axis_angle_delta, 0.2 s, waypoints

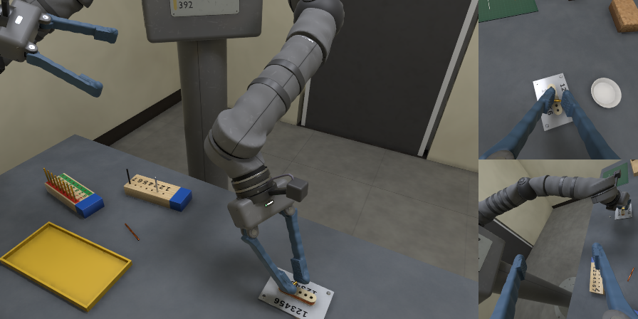R 395 -237 315, 3 90 -43, 89 -22 -40, 124. L 746 33 47, 52 28 -81, 39 -92 -7, 13. Camera 1090 -145 548, -80 19 -57, 23 97 1

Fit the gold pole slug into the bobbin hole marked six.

right position: 0.0 0.0 0.0
left position: -0.3 0.4 -0.3; rotation: 0.05 -0.60 0.80 15.7; gripper: 0.9
